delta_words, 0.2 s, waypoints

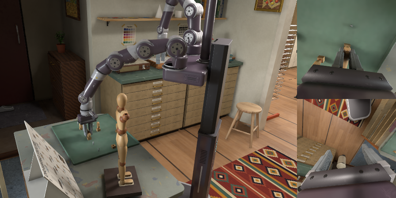R 108 440 1789, 0 100 0, -39 0 -92, 94. L -322 755 1255, 3 100 -4, -83 0 -55, 21. Base. Camera 799, 2 39 92, 100 -4 0

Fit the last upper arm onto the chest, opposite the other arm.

R right 0 tipaway 0 L up 19 tipaway 0 close 11 B500500500
